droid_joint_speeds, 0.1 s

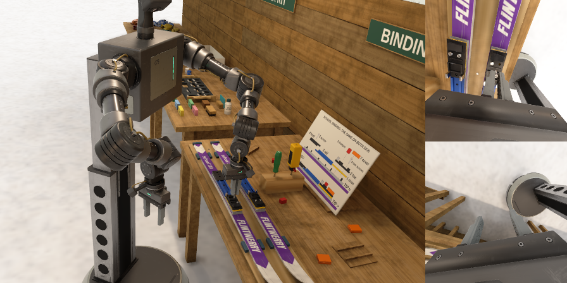R joints 77 56 -121 135 -63 -34 -89, 282 -341 952, 0 0 -100, -95 31 0, 58. L joints 76 -6 -108 73 -71 -8 118, 476 -22 934, 0 1 -100, -79 -62 0, 8. Torso joints 914. Base. Camera 840 -1385 1836, -30 85 -44, 93 37 8

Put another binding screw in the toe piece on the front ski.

[0.00, 0.01, 0.00, -0.01, 0.01, 0.00, -0.02, 0.47, -0.10, -0.11, -0.06, -0.26, 0.08, 0.01, -0.13, 0.94, 0.000, 0.000, 0.000, 0.00]
